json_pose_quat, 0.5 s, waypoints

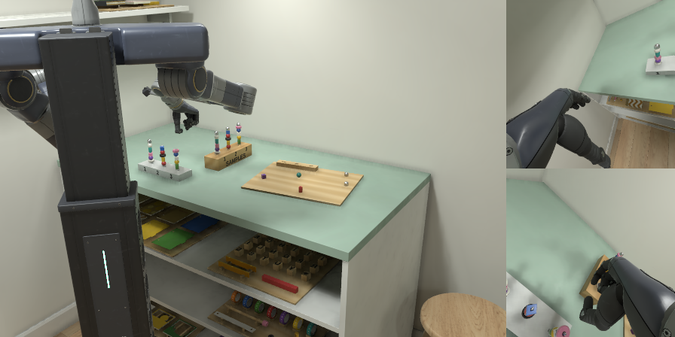R 598 -215 156, 3 -2 -100, 80 -60 3, 12, tips 17 28 106, 17 66 108, 6 43 74, -10 40 66, -22 39 60. L 495 182 218, 0 0 -100, -100 0 0, 96, tips 15 12 123, 21 -106 124, 4 -106 125, -13 -107 122, -28 -104 102. Base. Camera -1185 -183 683, 92 -15 -36, -17 -99 -2
{"right": {"position": [0.598, -0.215, 0.156], "rotation": [0.014, 0.895, 0.445, 0.011], "gripper": 0.012, "thumb": [0.017, 0.028, 0.106], "index": [0.017, 0.066, 0.108], "middle": [0.006, 0.043, 0.074], "ring": [-0.010, 0.040, 0.066], "little": [-0.022, 0.039, 0.060]}, "left": {"position": [0.495, 0.182, 0.218], "rotation": [0.000, 0.707, -0.707, -0.001], "gripper": 0.096, "thumb": [0.015, 0.012, 0.123], "index": [0.021, -0.106, 0.124], "middle": [0.004, -0.106, 0.125], "ring": [-0.013, -0.107, 0.122], "little": [-0.028, -0.104, 0.102]}, "base": [0.000, 0.000, 0.000]}

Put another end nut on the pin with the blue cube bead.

{"right": {"position": [0.531, -0.401, 0.143], "rotation": [0.017, 0.928, 0.372, 0.006], "ring": [-0.010, 0.041, 0.065], "little": [-0.021, 0.039, 0.060]}}
